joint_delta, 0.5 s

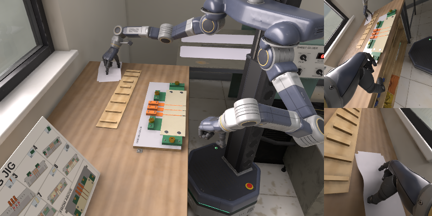R joints 58 70 -44 17 80 -76 -84, 528 -582 832, 2 1 -100, 86 51 2, 65, tips 15 -10 123, 15 97 126, 7 44 74, -10 40 66, -21 39 59. L joints 79 58 -67 99 93 -97 -59, 389 299 938, 0 0 -100, -26 97 0, 25, tips 17 -19 107, 16 -75 108, 6 -44 74, -10 -40 66, -21 -39 59. Torso joints 560. Base. Camera 834 819 1578, -34 -73 -60, -91 42 1

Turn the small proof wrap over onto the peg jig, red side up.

R481507505468503507484498t501502501i501499501m500500500r500500500l500501499 L499501500500500500501501t500500500i500499500m500500500r500500500l501500499 B500500500
